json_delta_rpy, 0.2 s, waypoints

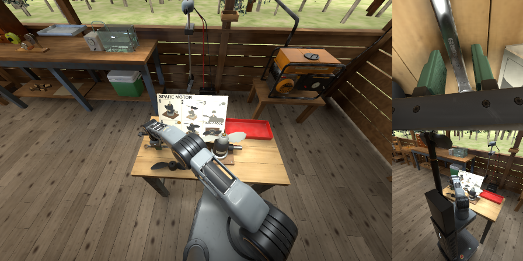R 354 540 18, 0 0 -100, 96 27 0, 36. Base. Head 17 53. Camera 11 188 752, 57 18 -80, 29 -96 0

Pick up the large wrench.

{"arm": {"position": {"x": 0.0, "y": 0.1, "z": -4.2}, "rotation": {"roll": 0.6, "pitch": 0.0, "yaw": -0.1}}, "base": {"forward": -0.4, "left": 0.0, "turn_left": 0.0}, "head": {"pan": -0.1, "tilt": 0.0}}
